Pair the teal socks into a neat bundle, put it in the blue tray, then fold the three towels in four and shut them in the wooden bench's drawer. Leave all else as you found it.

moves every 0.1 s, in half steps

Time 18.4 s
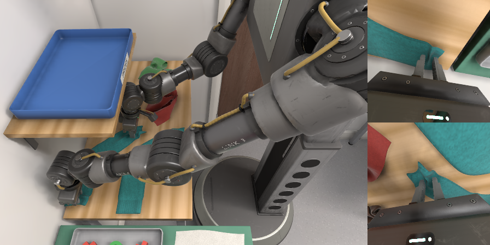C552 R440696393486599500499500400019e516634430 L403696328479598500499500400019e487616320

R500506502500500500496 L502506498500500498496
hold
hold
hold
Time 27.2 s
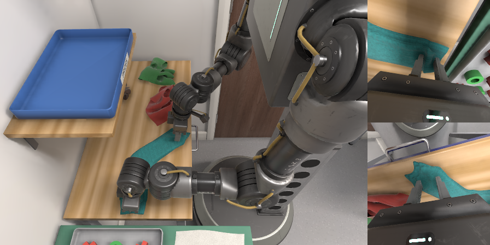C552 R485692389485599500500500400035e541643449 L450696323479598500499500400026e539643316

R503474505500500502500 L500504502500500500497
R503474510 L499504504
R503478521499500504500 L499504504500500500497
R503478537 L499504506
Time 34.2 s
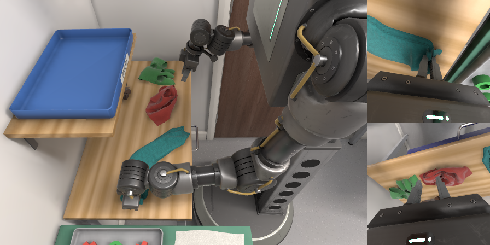C552 R491672450470595500500500400035e578638472 L450696327479597511497510401008e538642326

hold
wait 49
L503500506498502502500
L507492511497504504500
L508480513495506503500
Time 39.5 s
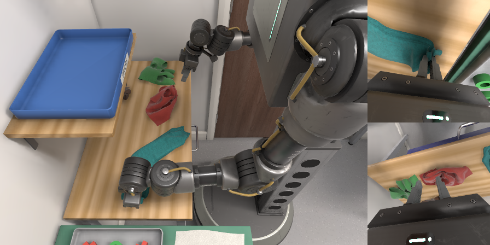C552 R491672450470595500500500400035e578638472 L451694328478597510495509401008e540643325

L510468517493508505500
L511464522493510505500
L513464524493510505500
L513464526493510507500
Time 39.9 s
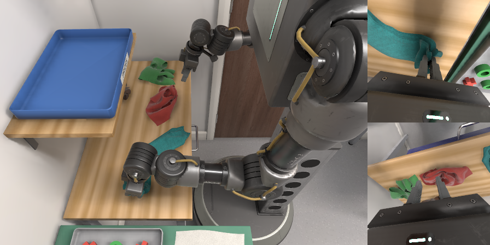C552 R491672450470595500500500400035e578638472 L453688333475597506489504401008e543643322

L514466528491512509500
L517464535491514509500
L521462541491516509500
L524462546491516509500
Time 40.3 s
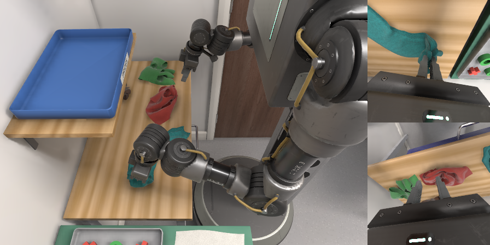C552 R491672450470595500500500400035e578638472 L457679341468595502478494403008e545644313

L524462548491514509500
L526466550490514511500
L526472550490516511500e469490459
L524480548491516509500e462488469
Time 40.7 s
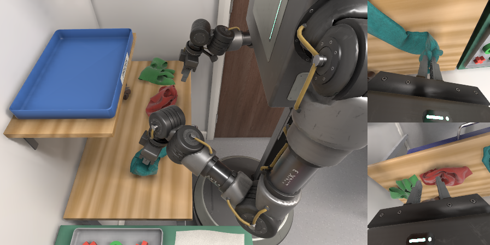C552 R491672450470595500500500400035e578638472 L463672351461592498468485406007e539642301

L524486550491516509500e453486471
L524498550487516506500
L523508552485516506500
L523518552483516504500
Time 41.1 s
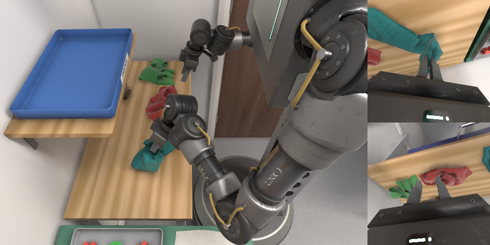C552 R491672450470595500500500400035e578638472 L468672362456589494459473413007e527638297

L523526552483516504500
L523530552483516504500
L524532548483516504500
L522532545483516504500
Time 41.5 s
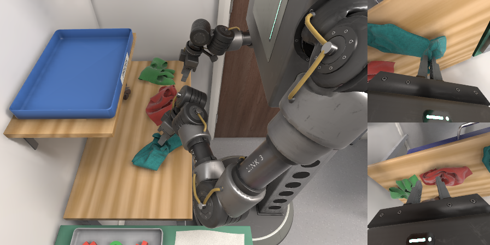C552 R491672450470595500500500400035e578638472 L473678371452587489451463421007e515635302

L519532539485514504500
L516530532488512502500
L514528528488508502500
L513528526488508502500
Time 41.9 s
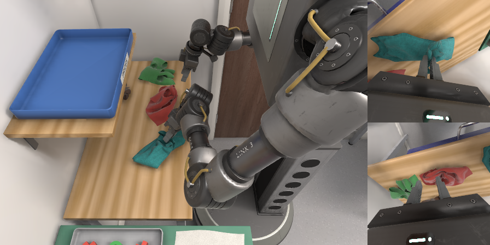C552 R491672450470595500500500400035e578638472 L476685378448584484446453430007e509633311

L513528524490508503500
L511528522490506503500
L511526520490506503500
L508518515492506501500
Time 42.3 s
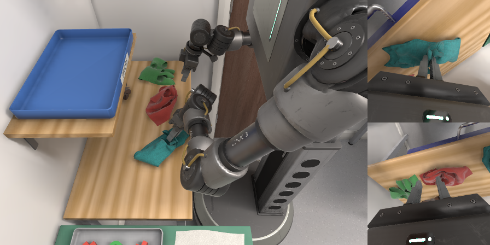C552 R491672450470595500500500400035e578638472 L479691383445581479444446438007e507632319

L505510509494506501500
hold
L500502500498500500500
hold
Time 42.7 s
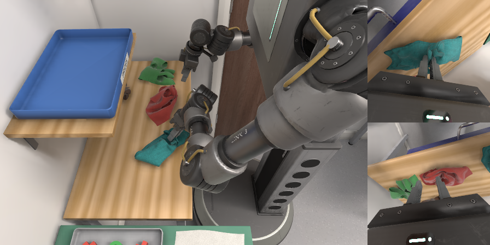C552 R491672450470595500500500400035e578638472 L479692384445580478443444440007e507631321

L502500500500500500500
hold
hold
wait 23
L498498500500500500505
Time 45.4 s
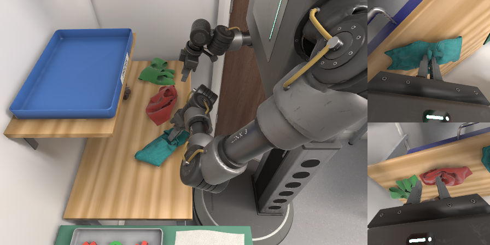C552 R491672450470595500500500400035e578638472 L479692384444580478443444440007e507631321

L496498497500500500512
L495496495
L495494493500500500516
L493492491
